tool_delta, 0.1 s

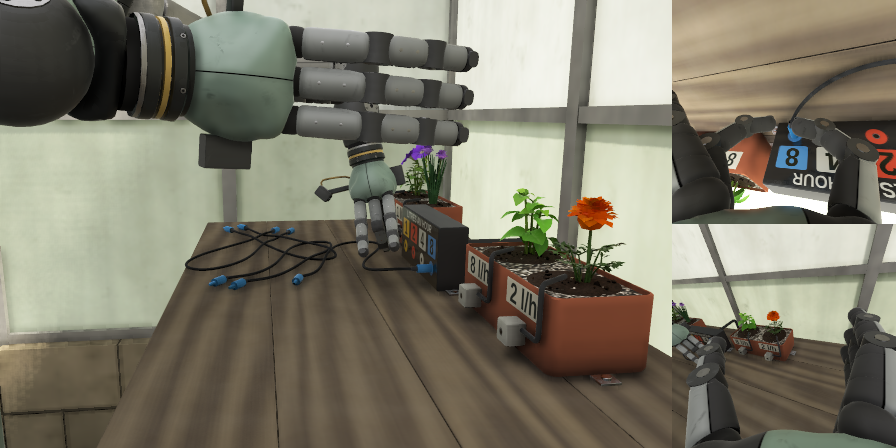R 33 -15 427, 86 7 50, 50 5 -87, 126, tips 0 -75 145, 23 74 147, 0 74 147, -23 74 147. L 85 218 912, 22 95 -21, 20 16 97, 15, tips 0 17 129, 23 -103 129, 0 -16 131, -23 -102 130. Base. Camera 1099, 0 19 98, 100 0 0

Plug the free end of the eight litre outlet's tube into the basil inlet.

R500500500500500500500 L525496487509497532499t500500500i500500500m500500500r500499498 B500500500
